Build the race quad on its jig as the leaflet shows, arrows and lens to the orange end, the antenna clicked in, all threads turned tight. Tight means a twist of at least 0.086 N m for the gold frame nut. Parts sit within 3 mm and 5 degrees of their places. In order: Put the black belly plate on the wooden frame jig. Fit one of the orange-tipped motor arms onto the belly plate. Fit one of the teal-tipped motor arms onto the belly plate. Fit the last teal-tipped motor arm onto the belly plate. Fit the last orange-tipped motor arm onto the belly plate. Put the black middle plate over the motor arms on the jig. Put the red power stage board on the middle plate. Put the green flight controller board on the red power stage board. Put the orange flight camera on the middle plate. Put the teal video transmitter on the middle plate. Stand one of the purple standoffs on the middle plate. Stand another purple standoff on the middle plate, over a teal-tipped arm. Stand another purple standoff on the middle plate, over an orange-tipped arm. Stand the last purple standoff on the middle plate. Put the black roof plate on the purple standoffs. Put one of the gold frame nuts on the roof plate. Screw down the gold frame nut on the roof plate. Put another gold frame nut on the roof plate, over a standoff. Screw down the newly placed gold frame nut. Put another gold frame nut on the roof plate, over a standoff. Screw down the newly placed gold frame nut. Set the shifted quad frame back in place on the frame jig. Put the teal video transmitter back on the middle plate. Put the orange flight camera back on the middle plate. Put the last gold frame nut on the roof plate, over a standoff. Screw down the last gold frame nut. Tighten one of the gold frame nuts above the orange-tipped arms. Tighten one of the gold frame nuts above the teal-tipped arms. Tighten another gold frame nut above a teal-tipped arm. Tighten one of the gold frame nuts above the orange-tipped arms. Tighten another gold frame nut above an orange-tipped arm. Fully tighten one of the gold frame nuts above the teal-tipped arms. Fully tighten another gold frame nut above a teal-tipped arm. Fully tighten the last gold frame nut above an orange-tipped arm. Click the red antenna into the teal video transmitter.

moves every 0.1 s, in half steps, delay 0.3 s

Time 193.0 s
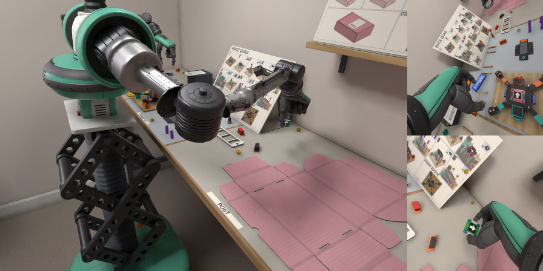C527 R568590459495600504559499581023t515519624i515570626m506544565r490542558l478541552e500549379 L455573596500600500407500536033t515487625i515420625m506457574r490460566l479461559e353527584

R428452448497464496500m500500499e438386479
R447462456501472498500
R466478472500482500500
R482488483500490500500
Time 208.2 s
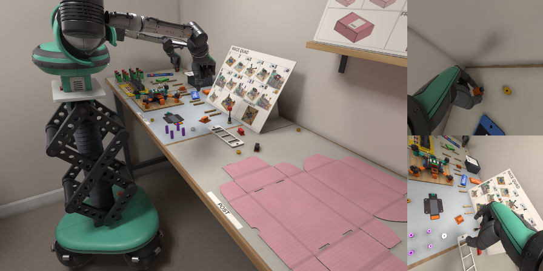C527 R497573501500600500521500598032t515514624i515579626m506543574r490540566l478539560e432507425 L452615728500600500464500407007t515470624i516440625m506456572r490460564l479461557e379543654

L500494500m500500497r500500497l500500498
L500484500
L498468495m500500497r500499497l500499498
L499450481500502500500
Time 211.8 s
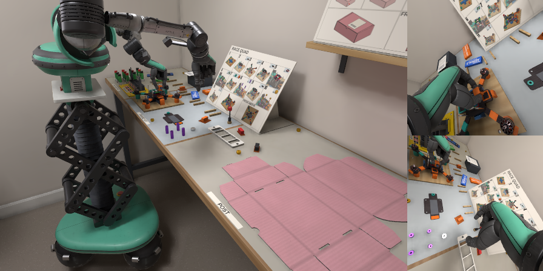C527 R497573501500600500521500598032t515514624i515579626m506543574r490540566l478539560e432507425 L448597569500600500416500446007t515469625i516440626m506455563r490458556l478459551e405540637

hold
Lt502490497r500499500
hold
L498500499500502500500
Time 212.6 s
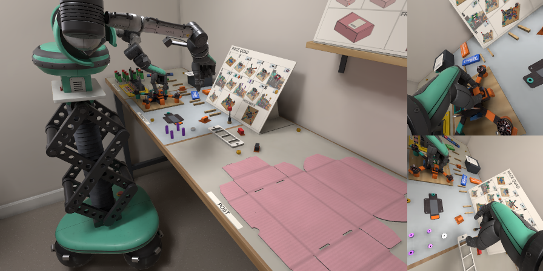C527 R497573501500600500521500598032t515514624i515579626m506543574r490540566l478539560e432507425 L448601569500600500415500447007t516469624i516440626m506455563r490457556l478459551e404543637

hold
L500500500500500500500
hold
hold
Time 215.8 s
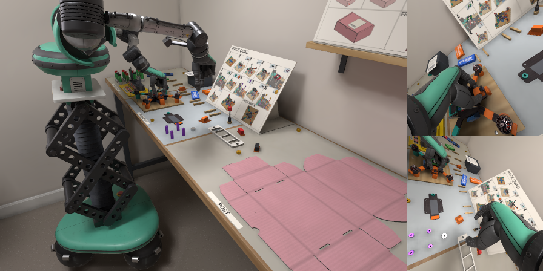C527 R497573501500600500521500598032t515514624i515579626m506543574r490540566l478539560e432507425 L448604568503600495411500454007t516469624i516440626m506455563r490457556l478459551e401543640

Lt500501500i500499500
Lt500501500i500499500
Lt500501500i500498500
Lt500502500i499498500
Lt500505500i499493500m500500502r500501501l500501501
Lt500508500i500490500m500499504r500500503l501502503
Lt500505500m500501505r500501504l501502505
Lm500502507r500503505
Lm500502507r500502505
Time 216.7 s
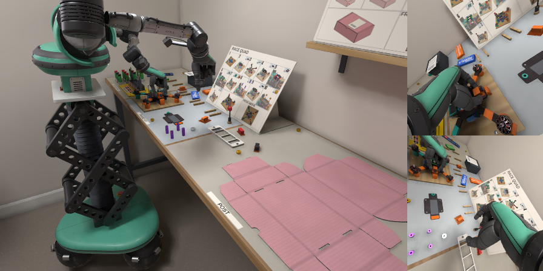C527 R497573501500600500521500598032t515514624i515579626m506543574r490540566l478539560e432507425 L448604568503600495411500454013t515473624i515436626m506455563r490457556l478459551e401543640

Lr500501505l500500502
hold
Li500501500m500500501l500500502
L500498500
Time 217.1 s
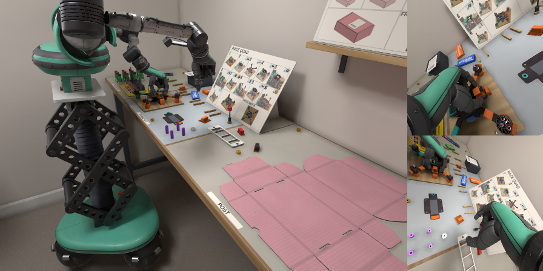C527 R497573501500600500521500598032t515514624i515579626m506543574r490540566l478539560e432507425 L448604568503600495411500454021t515478624i515428626m506457571r490460562l479461556e401543640

L500490500m500500501l501500502
L498476499
L497454501
L501436507e497468510
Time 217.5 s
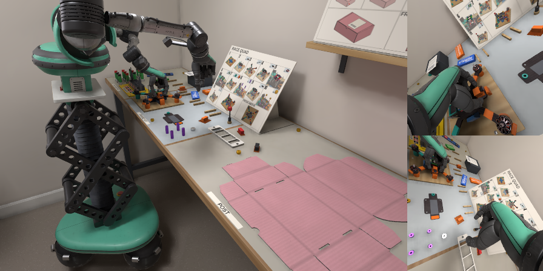C527 R497573501500600500521500598032t515514624i515579626m506543574r490540566l478539560e432507425 L448604568503600495411500454021t515478624i515428626m507457574r490460566l478461558e401543640

L510434533500504500500e478454529
L520444565502508501500
L528468597502510501500
L536490615502512501500
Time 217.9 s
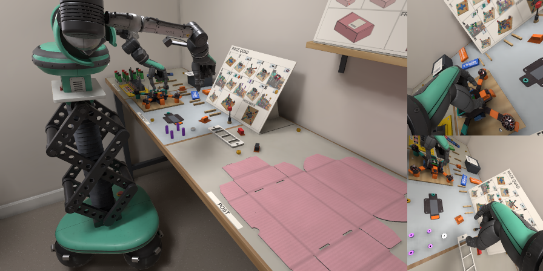C527 R497573501500600500521500598032t515514624i515579626m506543574r490540566l478539560e432507425 L448593569503600495411501454021t515478624i515428626m507457574r490460566l479461560e400539642

L538502623502512501500
L538504623502512501500e415486536
L537504622502512501500e424486527
R501500498 L537504622500512500500e439492517
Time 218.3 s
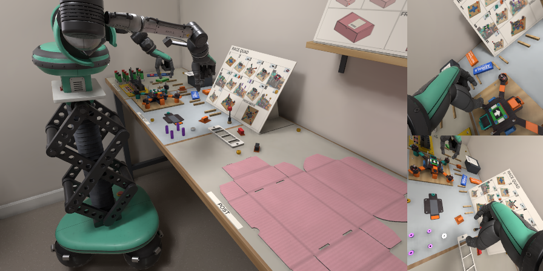C527 R497573501500600500521500598032t515514624i515579626m506543574r490540566l478539560e432507425 L455588591502600496408500462021t515478624i515428626m507457574r490460566l479461560e386533653

L537504622501512498500e450494512
L538502623503512499500
L538502623503512499500
L537502622503512499500
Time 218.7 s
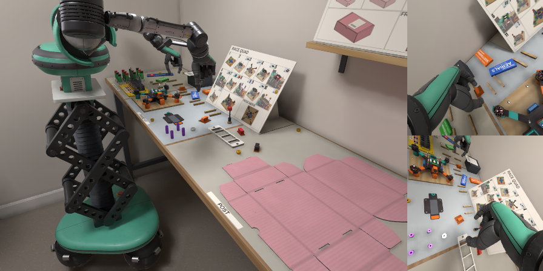C527 R497573500500600500521500598032t515514624i515579626m506543574r490540566l478539560e432507425 L462589617501600496405499470021t515478624i515428626m507457574r490460566l479461560e369530659

L538502620503512499500
L538502620503512499500
L538504620503512499500
L538508620503512499500
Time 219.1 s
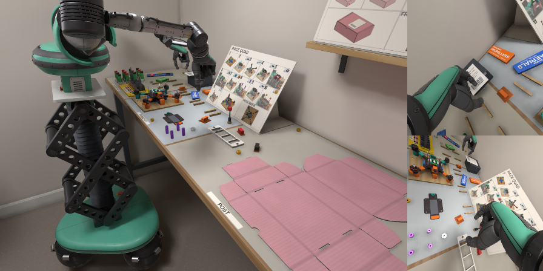C527 R497573501500600500521500598032t515514624i515579626m506543574r490540566l478539560e432507425 L470590644500600498402500478021t515478624i515428626m507457574r490460566l479461560e364530660

L534526609503510499500
L529544593503510499500e555524482
L518562560e542528482
L508568527e528530486
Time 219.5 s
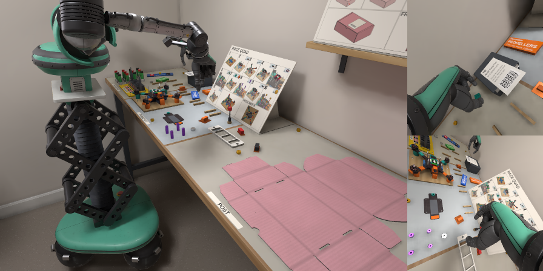C527 R497573501500600500521500598032t515514624i515579626m506543574r490540566l478539560e432507425 L478591670500600499401500487021t515478624i515428626m507457574r490460566l479461560e370531659

L503554506
L500534500
L499516497
hold
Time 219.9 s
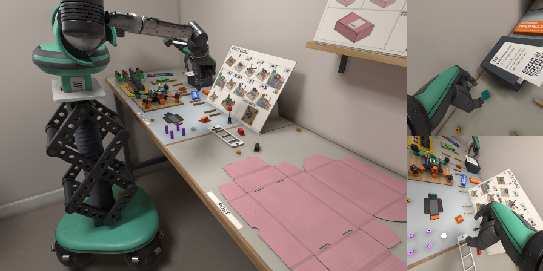C527 R498573501500600500521500598032t515514624i515579626m506543574r490540566l478539560e432507425 L481604681500600500400500490021t515478624i515428626m507457574r490460566l479461560e379537655

hold
hold
L498508499
L497518501500502500500
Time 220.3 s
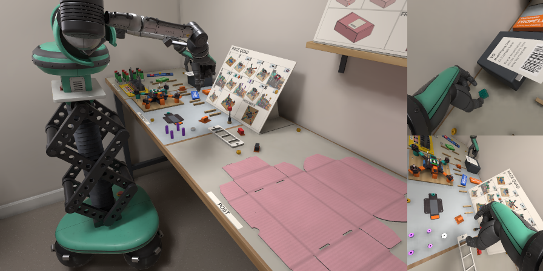C527 R498573501500600500521500598032t515514624i515579626m506543574r490540566l478539560e432507425 L481607681500600500400500490021t515478624i515428626m507457574r490460566l479461560e380539654

L497528501
L498530499
L501526498
L500520500
hold
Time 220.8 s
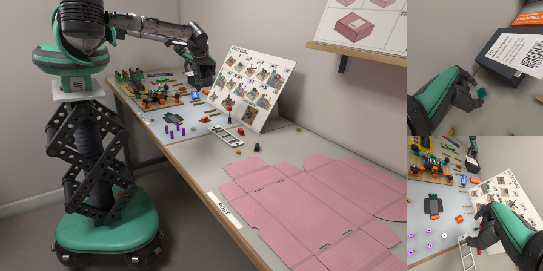C527 R497573501500600500521500598032t515514624i515579626m506543574r490540566l478539560e432507425 L481611681500600500400500491021t515478624i515428626m507457574r490460566l479461560e381541654

L498504499
hold
L500500500
Lt500497500i500505500
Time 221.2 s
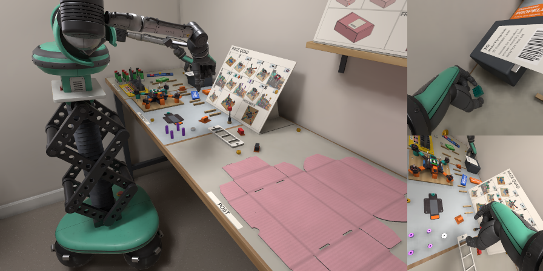C527 R498573501500600500521500598032t515514624i515579626m506543574r490540566l478539560e432507425 L481615681500600500400500491021t515478624i515428626m507457574r490460566l479461560e381544653

Lt500495500i500507500
Lt500495500i500507500
Lt500495500i500507500
Lt499496500i500507500
Lt500499500i500504499
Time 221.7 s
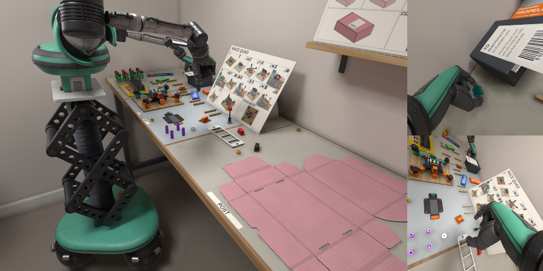C527 R498573501500600500521500598032t515514624i515579626m506543574r490540566l478539560e432507425 L481615681500600500400500491015t515475624i515433626m507457574r490460566l479461560e381544653

Lt500495499i501507498m500500499r500500499l500500499
Lt501490497i502510496m500500497r500500497l500500497
Li501509497l501500497
Lt501489497i501510497m500500497r500500497
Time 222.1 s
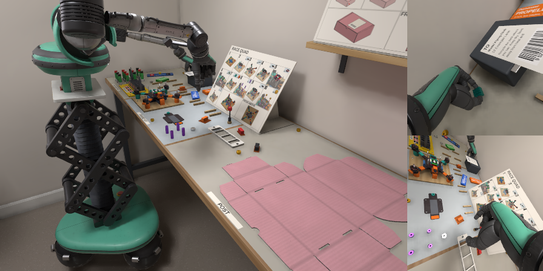C527 R497573501500600500521500598032t515514624i515579626m506543574r490540566l478539560e432507425 L481615681500600500400500491012t515474625i515438626m507457574r490460566l479461560e381544653

Lt501490498m500500497r500500497l501499498
Lm500500497l500500498
Lm500500497r500500497l500500498
L500496500m500500497l500500498
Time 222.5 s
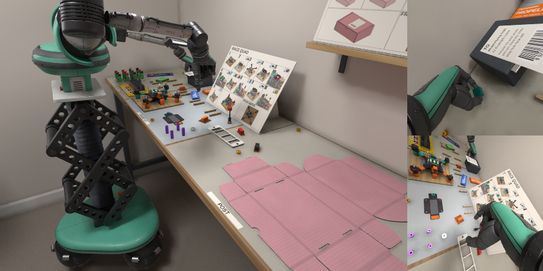C527 R497573501500600500521500598032t515514624i515579626m506543574r490540566l478539560e432507425 L481615681500600500400500491010t515473624i515438626m507456571r490460562l479461556e381544653

L500486500m500500497r500499497l500499498
L500472500
L498448499m500500497r500499498l500499498
L497426501e483462514
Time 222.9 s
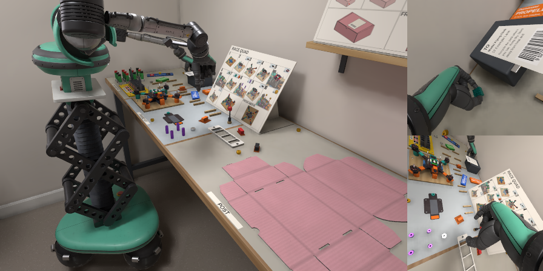C527 R498573501500600500521500598032t515514624i515579626m506543574r490540566l478539560e432507425 L481615681500600500400500491011t515473624i515439626m507456567r490460559l479460554e381543653

L500414500e484458512
L500418500m500499499r500499499l500499499e491464509
L500438500
L500460500
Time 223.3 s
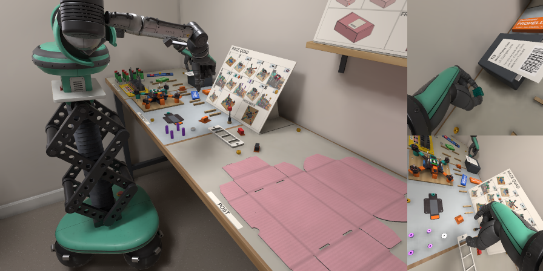C527 R498573501500600500521500598032t515514624i515579626m506543574r490540566l478539560e432507425 L481603681500600500400500491011t515473624i515438626m507456564r490459557l478459551e379539655

L498484499r499498499
L500494500
hold
hold
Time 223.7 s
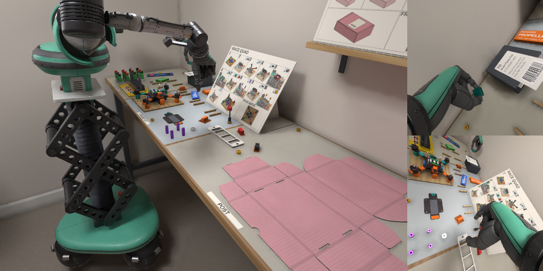C527 R497573501500600500521500598032t515514624i515579626m506543574r490540566l478539560e432507425 L481591681500600500400500491011t515473624i515438626m507455563r490458556l478458551e377533656

B499499500
B492497500
B480492501
B467486501
B458482501
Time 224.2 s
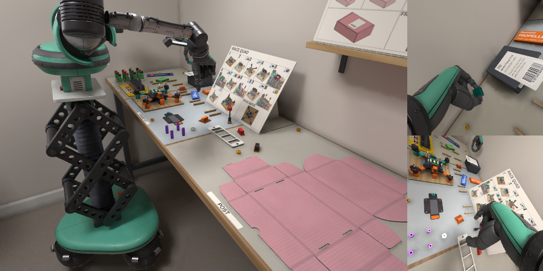C527 R497573500500600500521500598032t515514624i515579626m506543574r490540566l478539560e432507425 L481591681500600500400500491011t515473624i515438626m507455563r490457556l478458551e377533656

B454481501
B456482501
B462485501
B474489501
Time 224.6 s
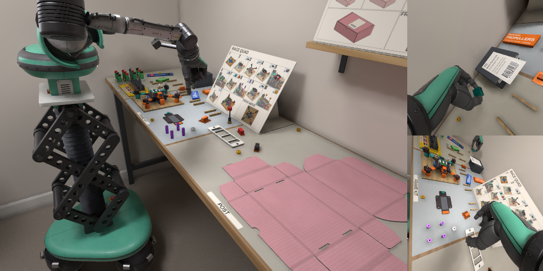C527 R487573488500600500520500598032t515514624i515579626m506543574r490540566l478539560e424507415 L470591668500600500400500491011t515473624i515438626m507455563r490457556l478458551e369533646

B488495501
hold
hold
hold
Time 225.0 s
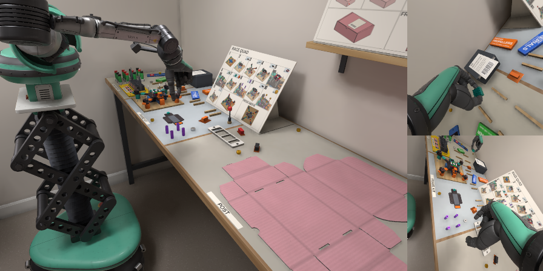C527 R477573476501600500520500598032t515514624i515579626m506543574r490540566l478539560e413507401 L459590656501600500400501490011t515473624i515438626m507455563r490457556l478458551e357533632

hold
hold
hold
hold
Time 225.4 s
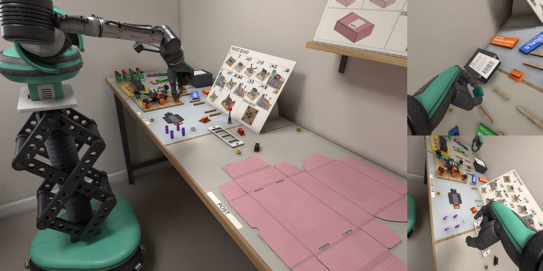C527 R478574478500600500520500598032t515514624i515579626m506543574r490540566l478539560e413507401 L461592658500600500400500490011t515473624i515438626m507455563r490457556l478458551e357533632

hold
hold
L496498491500498500500
L490496476500496500500
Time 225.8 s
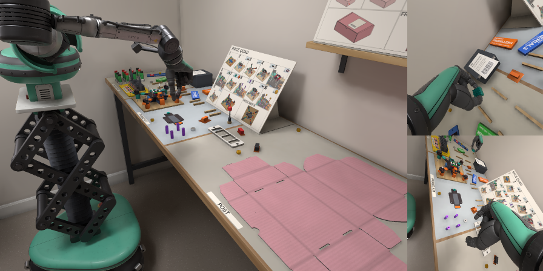C527 R478573477500600500520500598032t515514624i515579626m506543574r490540566l478539560e412507401 L460591657500600500400500490011t515473624i515438626m507455563r490457556l478458551e356533632

L485494457500492500500
L476494439500490500500
L467492418500486500500
L462490399499482502500
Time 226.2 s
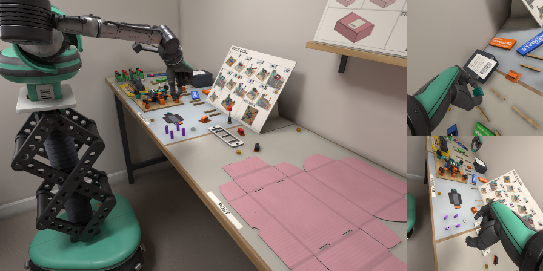C527 R478573477500600500520500598032t515514624i515579626m506543574r490540566l478539560e412507401 L459591654500600500401500488011t515473624i515438626m507455563r490457556l478458551e355532632

L459490387499478502500
L459488382500478500500
L457490383499478502500e490490501
L457492383499478502500e504490500
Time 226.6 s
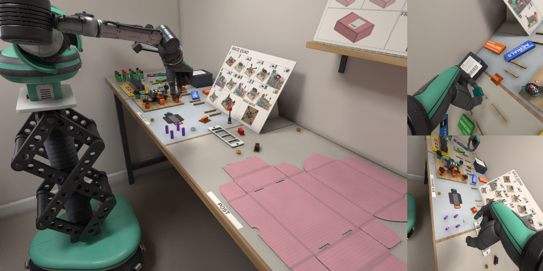C527 R478573477500600500520500598032t515514624i515579626m506543574r490540566l478539560e412507401 L452589635500600500403500477011t515473624i515438626m507455563r490457556l478458551e345529635

L458490384499480502500
L459494391499480502500
L467498409499484502500
L473512428499488502500
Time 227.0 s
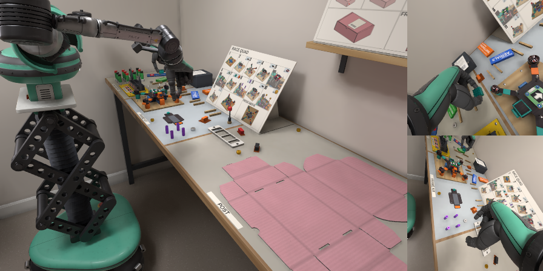C527 R478574477500600500520500598032t515514624i515579626m506543574r490540566l478539560e412507401 L443587610501600500408501462011t515473624i515438626m507455563r490457556l478458551e342528636

L484528455499492502500
L494544478t502489498i501509498
L498552495499498502500
L500552500e509514496
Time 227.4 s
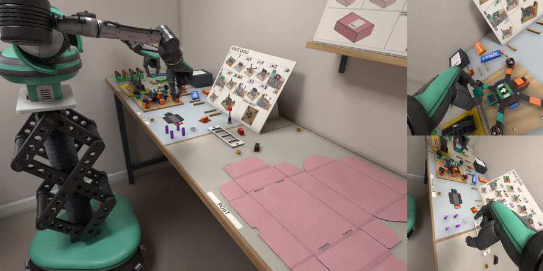C527 R478573477500600500520500598032t515514624i515579626m506543574r490540566l478539560e412507401 L437588592501600500412501452011t515473624i515438626m507455563r490457556l478458551e348529635

L500542500
L500526500
L498514499
hold
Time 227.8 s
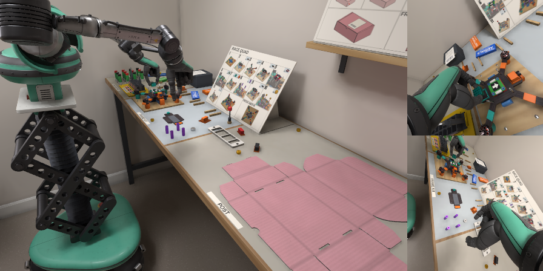C527 R478573477500600500520500598032t515514624i515579626m506543574r490540566l478539560e412507401 L436598590500600500413500451010t516472625i515437626m507455563r490457556l478458551e351533634

hold
hold
L499498502503504499500
L498498504503506499500
L498502504501506498500t500490497i502511496
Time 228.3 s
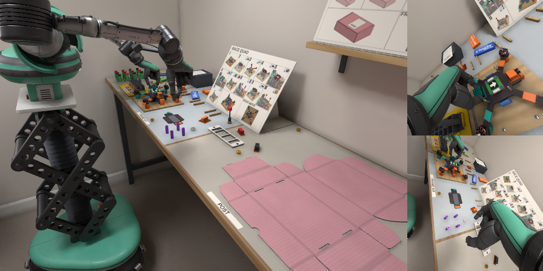C527 R478573477500600500520500598032t515514624i515579626m506543574r490540566l478539560e412507401 L436601590500600500413500451010t516472625i515437626m507455563r490457556l478458551e352534633

L498506504
L497506501500502500500
hold
hold
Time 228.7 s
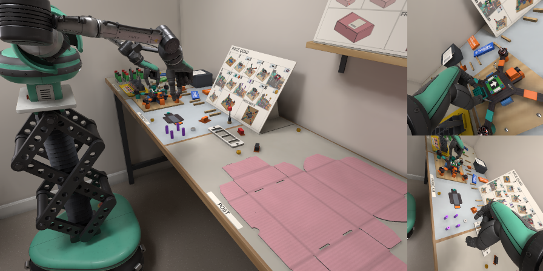C527 R478573477500600500520500598032t515514624i515579626m506543574r490540566l478539560e412507401 L436601591501600501411501454011t516472625i515438626m507455563r490457556l478458551e350534634

hold
L500502500500498500500
L500508500500494500500
L500512500
L500512500
hold
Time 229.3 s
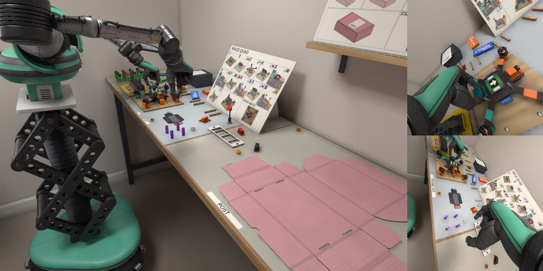C527 R478573477500600500520500598032t515514624i515579626m506543574r490540566l478539560e412507401 L436602591501600501411501454011t516472624i515438625m507455563r490457556l478458551e350534634

hold
hold
L498502499
L498504499501498503500
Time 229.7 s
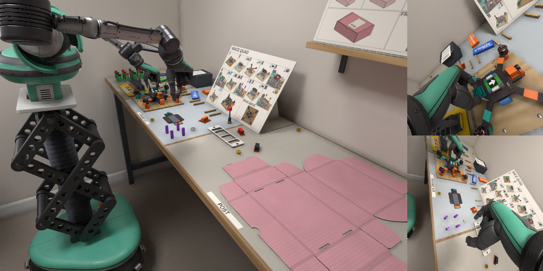C527 R478573477500600500520500598032t515514624i515579626m506543574r490540566l478539560e412507401 L436604591501600501412501452011t516472624i515438625m507455563r490457556l478458551e351535633

hold
L500502500
hold
hold
hold
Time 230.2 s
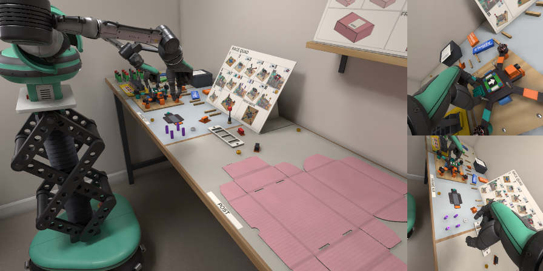C527 R478573477500600500520500598032t515514624i515579626m506543574r490540566l478539560e412507401 L435605590500600501413500451011t516472624i515438625m507455563r490457556l478458551e352536633

Rt500497501i501504501m500500505
Rt500489501i503513501m499505522
Rt500481500i505519500m498525542
Rt500479498i506519498m499549542
Rt501485498i506513498m500551527
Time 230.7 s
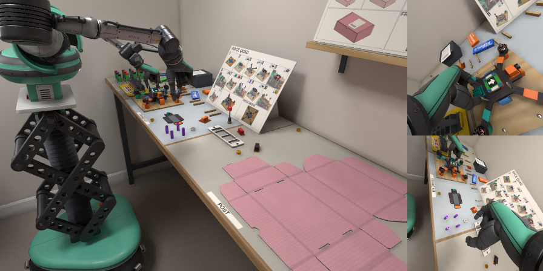C527 R478573477500600500520500598033t515513624i515580626m506543575r490540566l478539560e412507401 L435605590500600501413500451011t516472624i515438625m507455563r490457556l478458551e352536633

Ri504507498m502536507
Rt500497499m502519500 Lt500490498i501510498
hold
hold
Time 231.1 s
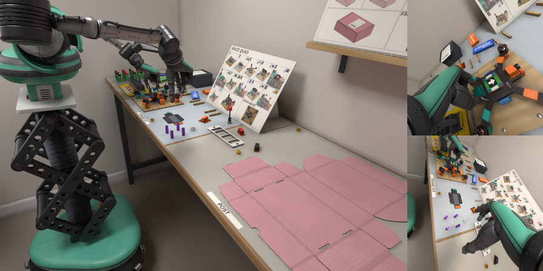C527 R478573477500600500520500598090t515491624i522603625m505588625r490540566l478539560e412507401 L435605590500600501413500451011t516472624i515438625m507455563r490457556l478458551e352536633

hold
hold
hold
hold
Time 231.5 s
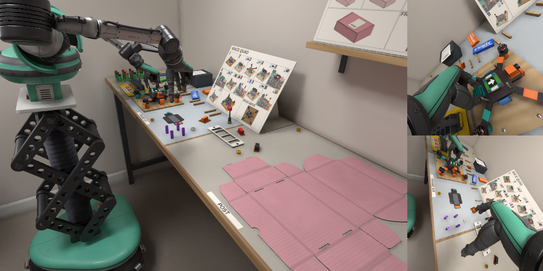C527 R478573477500600500520500598096t515488623i524606624m507607625r490540566l478539560e412507401 L435605590500600501413500451011t515472625i515438626m507455563r490457556l478458551e352536633

hold
R501510503500498500500t500510502i500491502m500495500 Lt500494498i501506498
R502522508500496500500t500516502i500485502m500490500 Lt500499500i500501500
R503542515500490500500t500516501i500485501m500488500 Lt500501500i500499500
R505560523500486500500t500511500i500490500m500488500 L500500500t500501500i500499500
R506580531500482500500t500510500i500490500m500488500 L500490500t500502500i500498500
R507592533500480500500t500513500i500489500m500488500 L499476502t500503500i499497500
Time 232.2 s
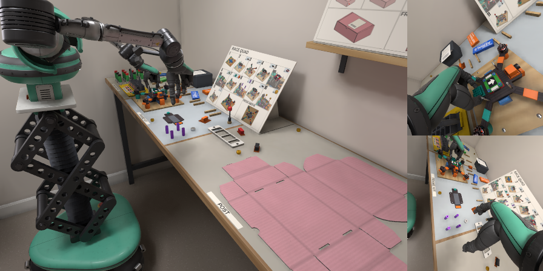C527 R478577478500600500518500598082t515500625i524594626m507599625r490540566l478539560e414509401 L435605590500600501413500451012t515473625i515437626m507455563r490457556l478458551e352536633

R505588528500482500500t500513500i500490500m500488500 L500450500t500506500i500491500m500501503r500502502l500501502
R503572520500488500500t500510500i500489500m500488500 L495430504500502500500i500492499m500500504r500501504l500501503
R501548510t500509500i500489500m500488500 L475422525500514500500t500502500i500495499m500502507r500502507l501502506e441460516
R501530503t500502500i500493500m500490500 L450426550500530500500i500499500m499501507l501501504
